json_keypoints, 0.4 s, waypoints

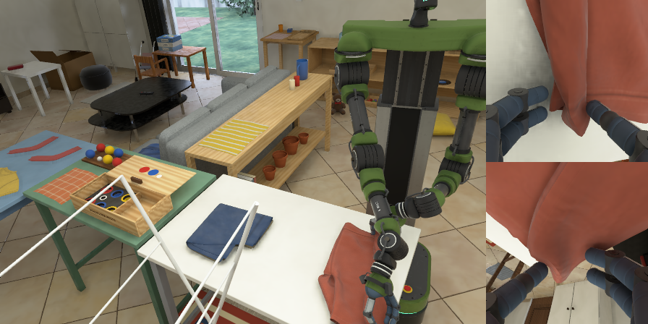R 813 37 823, 45 23 -86, -74 64 -21, 38, tips 0 -28 145, 12 27 147, -12 27 147. L 416 -16 815, -4 -31 -95, 0 -95 31, 38, tips 0 28 146, 12 -27 147, -12 -27 147. Base. Camera 1577 26 1852, -76 -40 -52, -41 91 -9
{"right": {"points": [759.2, 9.8, 927.0, 834.2, 18.6, 829.4, 791.7, 55.7, 817.2], "thumb": [0.0, -28.0, 145.5], "index": [11.5, 26.5, 147.0], "middle": [-11.5, 27.0, 146.8]}, "left": {"points": [421.1, 21.8, 928.4, 416.3, -43.1, 823.5, 416.3, 11.9, 805.5], "thumb": [0.0, 28.1, 145.8], "index": [11.5, -27.0, 146.6], "middle": [-11.5, -26.9, 146.6]}, "base": [0.0, 0.0, 0.000]}

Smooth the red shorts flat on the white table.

{"right": {"points": [733.5, 42.0, 967.0, 812.4, 47.4, 870.5, 762.0, 91.4, 856.1], "thumb": [0.0, -33.4, 145.5], "index": [11.5, 32.7, 147.0], "middle": [-11.5, 32.4, 146.8]}, "left": {"points": [427.5, 79.6, 948.5, 422.8, 10.2, 845.0, 422.7, 74.5, 824.0], "thumb": [0.0, 33.2, 145.8], "index": [11.5, -32.4, 146.6], "middle": [-11.5, -32.2, 146.7]}, "base": [-0.1, 0.5, 0.000]}
